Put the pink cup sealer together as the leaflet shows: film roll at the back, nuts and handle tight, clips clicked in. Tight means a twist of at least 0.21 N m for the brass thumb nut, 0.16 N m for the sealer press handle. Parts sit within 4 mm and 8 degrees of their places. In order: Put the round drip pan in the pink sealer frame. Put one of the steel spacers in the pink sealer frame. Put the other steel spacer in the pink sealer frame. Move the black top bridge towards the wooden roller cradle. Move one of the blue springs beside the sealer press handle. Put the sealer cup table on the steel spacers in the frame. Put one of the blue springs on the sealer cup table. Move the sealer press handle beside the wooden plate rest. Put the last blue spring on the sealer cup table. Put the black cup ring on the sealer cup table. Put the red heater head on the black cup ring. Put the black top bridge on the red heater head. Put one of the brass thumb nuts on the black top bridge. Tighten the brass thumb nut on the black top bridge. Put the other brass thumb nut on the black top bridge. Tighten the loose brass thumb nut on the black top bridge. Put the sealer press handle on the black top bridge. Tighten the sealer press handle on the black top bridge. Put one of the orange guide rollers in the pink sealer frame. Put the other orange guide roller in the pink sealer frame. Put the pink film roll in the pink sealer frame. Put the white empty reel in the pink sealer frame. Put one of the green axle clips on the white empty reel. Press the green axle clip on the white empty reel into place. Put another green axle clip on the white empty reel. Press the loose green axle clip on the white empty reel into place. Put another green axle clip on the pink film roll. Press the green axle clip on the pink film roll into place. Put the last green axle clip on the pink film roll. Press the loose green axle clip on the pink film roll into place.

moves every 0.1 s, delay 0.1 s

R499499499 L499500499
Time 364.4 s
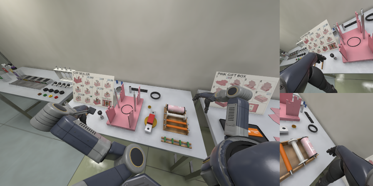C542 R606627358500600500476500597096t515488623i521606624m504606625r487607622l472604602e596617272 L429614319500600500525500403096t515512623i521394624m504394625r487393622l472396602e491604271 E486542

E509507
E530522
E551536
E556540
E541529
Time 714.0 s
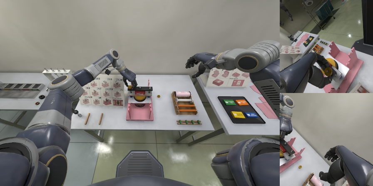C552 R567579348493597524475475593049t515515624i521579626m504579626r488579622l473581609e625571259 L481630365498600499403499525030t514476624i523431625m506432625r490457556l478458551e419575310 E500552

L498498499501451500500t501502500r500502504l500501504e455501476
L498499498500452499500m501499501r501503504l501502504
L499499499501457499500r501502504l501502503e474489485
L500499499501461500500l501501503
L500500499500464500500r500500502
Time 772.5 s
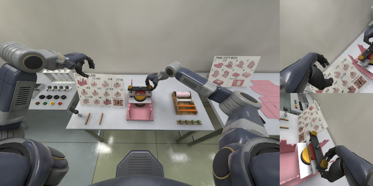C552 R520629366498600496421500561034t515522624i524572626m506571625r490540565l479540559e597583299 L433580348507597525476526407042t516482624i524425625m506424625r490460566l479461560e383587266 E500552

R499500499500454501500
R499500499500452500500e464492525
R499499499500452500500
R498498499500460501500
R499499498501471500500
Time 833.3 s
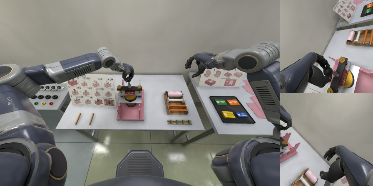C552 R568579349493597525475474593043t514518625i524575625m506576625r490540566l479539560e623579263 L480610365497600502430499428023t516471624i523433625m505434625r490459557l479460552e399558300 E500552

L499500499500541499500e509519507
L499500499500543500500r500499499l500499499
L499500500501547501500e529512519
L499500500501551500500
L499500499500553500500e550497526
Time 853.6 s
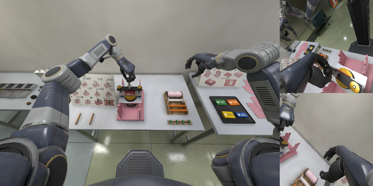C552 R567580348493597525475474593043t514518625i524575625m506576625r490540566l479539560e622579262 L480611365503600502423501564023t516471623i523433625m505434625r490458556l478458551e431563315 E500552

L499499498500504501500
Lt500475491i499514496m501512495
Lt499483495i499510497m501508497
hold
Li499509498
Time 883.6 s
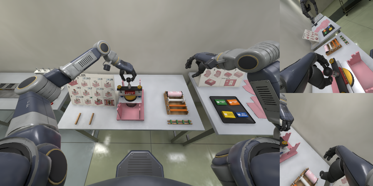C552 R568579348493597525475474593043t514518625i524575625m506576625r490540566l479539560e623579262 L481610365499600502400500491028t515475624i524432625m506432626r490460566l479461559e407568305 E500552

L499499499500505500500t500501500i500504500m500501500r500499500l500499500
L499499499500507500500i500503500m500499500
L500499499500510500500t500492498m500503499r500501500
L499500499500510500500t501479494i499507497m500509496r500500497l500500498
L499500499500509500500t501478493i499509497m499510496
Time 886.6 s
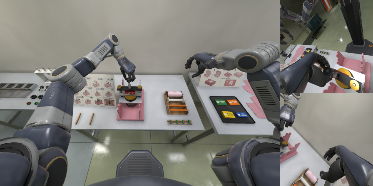C552 R568579349493597525475474593043t514518625i524575625m506576625r490540566l479539560e623579263 L480610365501600502423500564020t521470624i524436625m505434625r490457556l478458551e431564316 E500552

L500498498500500500500t500501500i500499500m500499500
Lt500502500i500497500m500498500
Lt499503500i500496500m500497500
Lt499504500i500496500m500496500
Lt496511500i500492500m501492500r500502504l501502503
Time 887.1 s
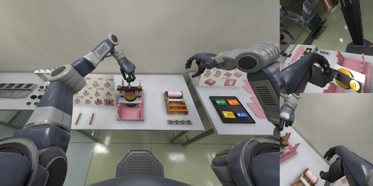C552 R567579348493597525475474593043t514518625i524575625m506576625r490540566l479539560e623579262 L480610364501600502423500564027t522473624i524432625m505431625r490457556l478458551e430564315 E500552

Lt494510500r500501504l500501503
Lt495507500i499495500r500502507l501502505
Lt497502500r500500504l500501503
Lt498500500r500500504e504504501
Lr500500502l500500502e506510501
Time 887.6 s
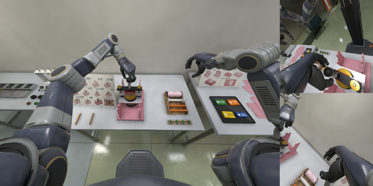C552 R567579348493597525475474593043t514518625i524575625m506576625r490540566l479539560e623579262 L480610365501600502423500564044t516483624i524424625m506424625r490459562l478460556e430565315 E500552

Lr500500502e507513500
Lr500500502e509513501
Ll501500502
Lr500501501e506505501
Lr500501501
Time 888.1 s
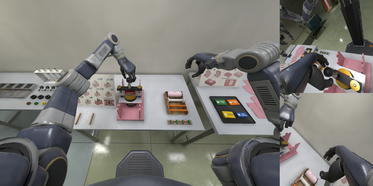C552 R567579348493597525475474593043t514518625i524575625m506576625r490540566l479539560e622579262 L480610365501600502423500564044t515483624i524424625m506424625r490459565l479460559e432571315 E500552

hold
hold
L494486498501495499500
L489474496501490499500
L483477494501483498500
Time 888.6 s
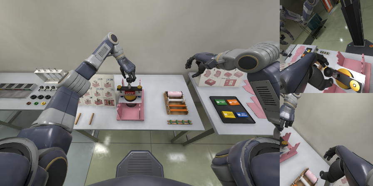C552 R567579348493597525475474593043t514518625i524575625m506576625r490540566l479539560e622579262 L479606364502600502420500560044t515483624i524424625m506424625r490460566l479460559e428571314 E500552

L480485492501478496500
L478489491500476495500
L478489491500476496500e465515479
L479489491501476496500e467514477
L479490491501476496500e471515476
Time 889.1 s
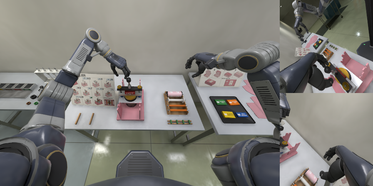C552 R568579348493597525475474593043t514518625i524575625m506576625r490540566l479539560e623579262 L469598361506600506403505522044t515483624i524424625m506424625r490460566l479460559e409579303 E500552

L479490491501476496500e475513477
L479489491501476496500e477512476
L479489491500476496500e480512476
L479490492500476496500e482510477
L480490492501476496500
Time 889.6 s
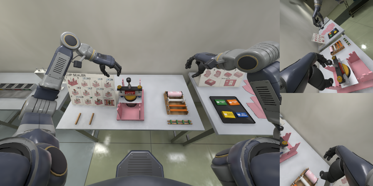C552 R568579349493597525475474593043t514518625i524575625m506576625r490540566l479539560e623579262 L458593357510599511404512476044t515483624i524424625m506424625r490460566l479460559e396587289 E500552

L480489491501476496500
L480489491501476496500
L480489491501476497500
L480490492501476497500
L480490492500477496500e490501481
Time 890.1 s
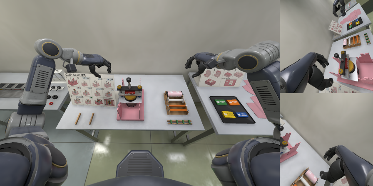C552 R568579349493597525475474593043t514518625i524575625m506576625r490540566l479539560e623579263 L447587353510598518425519436044t515483624i524424625m506424625r490460566l479460559e389591277 E500552

L480489491500477496500
L480489491501476497500
L481490492501477497500
L482491493501479497500
L486493494500483497500
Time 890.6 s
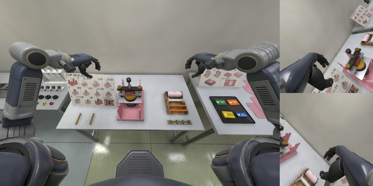C552 R568580349493597525475474593043t514518625i524575625m506576625r490540566l479539560e623579263 L436582349508597523461525411044t515483624i524424625m506424625r490460566l479460559e386591269 E500552

L491495495500488498500
L496497497
hold
hold
hold
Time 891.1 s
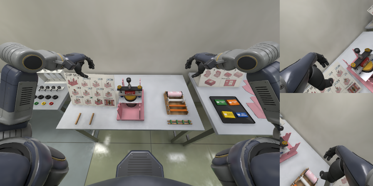C552 R568580349493597525475474593043t514518625i524575625m506576625r490540566l479539560e623579263 L432580348507597525475526407044t515483624i524424625m506424625r490460566l479460559e385591268 E500552

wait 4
R506513503500504500500t501499500i500501500m500501500
R513528509499507500500
R518538512498510500500
R520543514498511499500e494519494
R520542514498511499500e494518495
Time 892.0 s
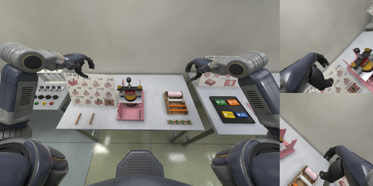C552 R574593353496597523486476596044t515517625i524576625m506577625r490540566l479539560e621587260 L432580348507597525475525407044t515483624i524424625m506424625r490460566l479460559e385591269 E500552

R518538513498510499500e494517497
R514530510499508499500
R510521506499506500500
R505510502
hold
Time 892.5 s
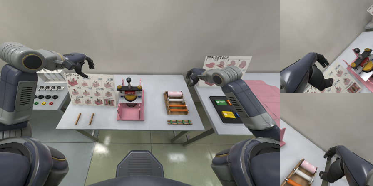C552 R582609359500598520500480598045t515517625i524576625m506577625r490540566l479539560e618594259 L432580348507597525475525407044t515483624i524424625m506424625r490460566l479460559e385591268 E500552

R500499499
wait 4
R499499499
hold
hold
hold
B496500500
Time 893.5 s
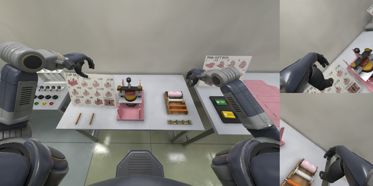C552 R582609359500598520500480598045t515517625i524576625m506577625r490540566l479539560e618593259 L432580348507597525475525407044t515483624i524424625m506424625r490460566l479460559e385591269 E500552

B484500500
R500498497 B470501500
B463501500
B467500500
L500499498 B481500500
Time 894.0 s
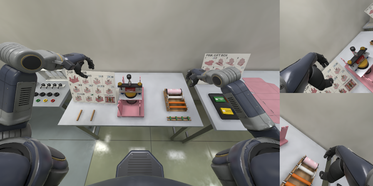C552 R582609358500598521500479598045t515517625i524576625m506577625r490540566l479539560e618593257 L432580347507597525475526407044t515483624i524424625m506424625r490460566l479460559e385591266 E500552

hold
hold
hold
hold
hold
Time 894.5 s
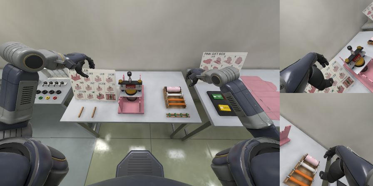C552 R581610359500598520500480598045t515517625i524576625m506577625r490540566l479539560e618593257 L433581348507597524475525406044t515483624i524424625m506424625r490460566l479460559e385591267 E500552

hold
hold
hold
hold
R500517500
